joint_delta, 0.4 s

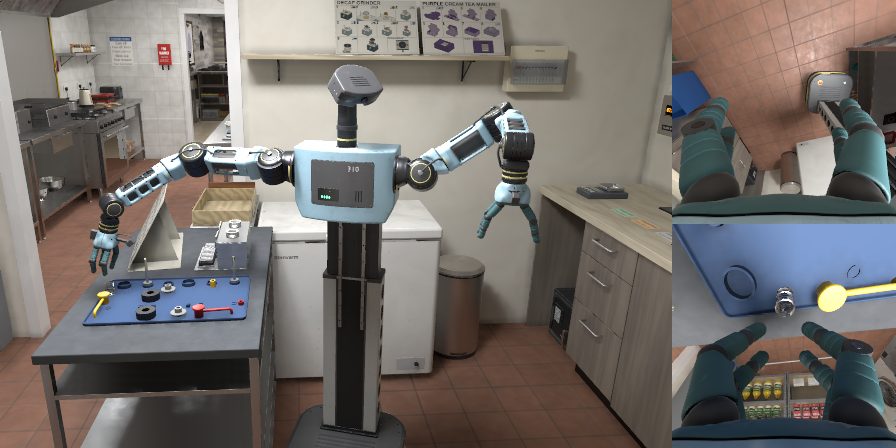R joints 57 99 -94 58 107 -51 -53, 236 -785 103, 5 -24 -97, 98 19 0, 36, tips 19 -26 131, 19 26 131, -19 26 131, -19 -26 131. L joints 20 129 -21 106 -54 84 -90, 346 478 367, 0 0 -100, 0 -100 0, 112, tips 19 66 131, 19 -66 131, -19 -66 131, -19 66 131. Torso joints 833. Base. Camera 1726 352 820, -93 -21 -31, -23 97 1

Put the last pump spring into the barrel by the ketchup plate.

R491479475481524528493499t500500500i500501500m500499500r500500500 L499500501500500500500500 B500500500
